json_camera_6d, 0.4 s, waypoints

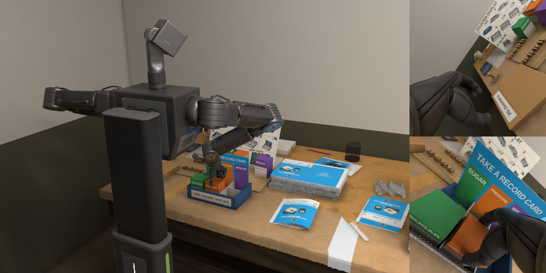R 48 211 1764, -8 96 26, 52 -18 83, 58, tips 13 5 105, 20 76 106, 5 76 106, -9 36 47, -18 35 43. L -376 -8 1991, -1 84 55, -57 45 -69, 40, tips 13 -13 104, 20 -65 106, 5 -66 105, -9 -34 55, -18 -33 50. Base. Camera 1672, -3 -94 -33
{"right": {"position": [0.048, 0.211, 1.764], "rotation": [-0.851, -0.204, 0.484, 0.519, -0.183, 0.835], "gripper": 0.058, "thumb": [0.013, 0.005, 0.105], "index": [0.020, 0.076, 0.106], "middle": [0.005, 0.076, 0.106], "ring": [-0.009, 0.036, 0.047], "little": [-0.018, 0.035, 0.043]}, "left": {"position": [-0.376, -0.008, 1.991], "rotation": [0.823, 0.314, -0.473, -0.567, 0.448, -0.691], "gripper": 0.040, "thumb": [0.013, -0.013, 0.104], "index": [0.020, -0.065, 0.106], "middle": [0.005, -0.066, 0.105], "ring": [-0.009, -0.034, 0.055], "little": [-0.018, -0.033, 0.050]}, "base": [0.000, 0.000, 0.000]}

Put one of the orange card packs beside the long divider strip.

{"right": {"position": [0.048, 0.211, 1.765], "rotation": [-0.850, -0.204, 0.485, 0.520, -0.184, 0.834], "gripper": 0.068, "thumb": [0.013, 0.001, 0.105], "index": [0.020, 0.080, 0.106], "middle": [0.005, 0.081, 0.106], "ring": [-0.009, 0.035, 0.047], "little": [-0.018, 0.035, 0.043]}, "left": {"position": [-0.376, -0.008, 1.991], "rotation": [0.823, 0.313, -0.473, -0.567, 0.447, -0.692], "gripper": 0.040, "thumb": [0.013, -0.014, 0.104], "index": [0.020, -0.065, 0.106], "middle": [0.005, -0.066, 0.105], "ring": [-0.009, -0.034, 0.054], "little": [-0.018, -0.033, 0.049]}, "base": [0.000, 0.000, 0.000]}
